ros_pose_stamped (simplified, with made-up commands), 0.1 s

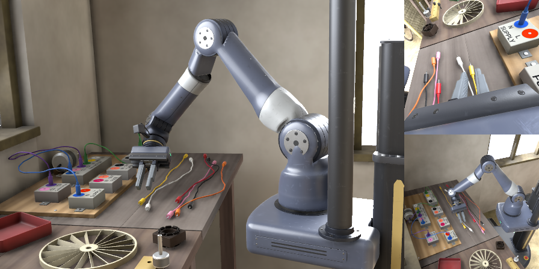R 492 99 43, -23 76 -61, 96 29 0, 18. Base. Camera -314 1203 458, 48 -86 -20, -88 -48 -4
pose: {position: {x: 0.4916, y: 0.0987, z: 0.0434}, orientation: {x: -0.535, y: -0.721, z: -0.261, w: 0.354}}
gripper: {position: 0.0184}
base: {forward: 0.0000, left: 0.0000, turn_left: 0.000}

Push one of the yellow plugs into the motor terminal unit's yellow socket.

pose: {position: {x: 0.4855, y: 0.1152, z: 0.0318}, orientation: {x: -0.541, y: -0.718, z: -0.257, w: 0.354}}
base: {forward: -0.0001, left: 0.0000, turn_left: 0.000}
